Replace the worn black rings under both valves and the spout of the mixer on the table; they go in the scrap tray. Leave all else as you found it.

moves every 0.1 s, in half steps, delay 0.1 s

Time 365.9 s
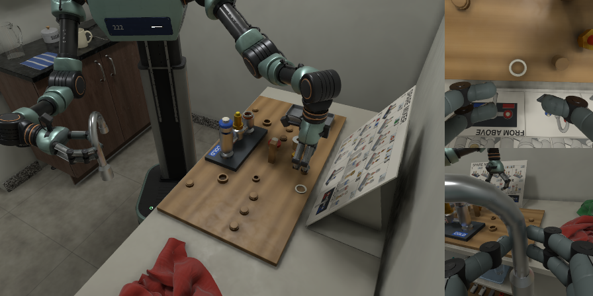C539 R409632409597517482481500402012t500485644i512515645m488514645e357629499 L551649411501600500552499586043t500531630i512471631m488471631e525604485

R498536502e499540496 L498536502e499540496
R498530502e499540496 L498530502e499538496
R496520503e499530496 L498518502e499528496
R496508503 L499506504
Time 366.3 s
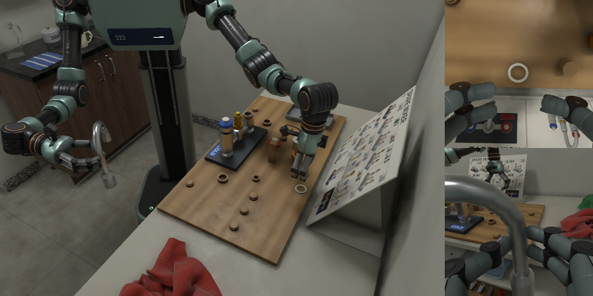C539 R409639409597517482481500402012t500485644i512515645m488514645e357638499 L551656411501600500552499586043t500531630i512471631m488471631e525612485

hold
R499498504 L497500505
hold
hold
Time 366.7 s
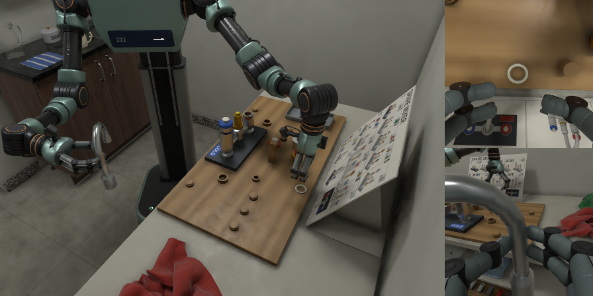C539 R409640409597517482481500402012t500485644i512515645m488514645e357640499 L551657411501600500552499586043t500531630i512471631m488471631e525614485

L496516503498500502500
L496534503
L499548504
L498550502
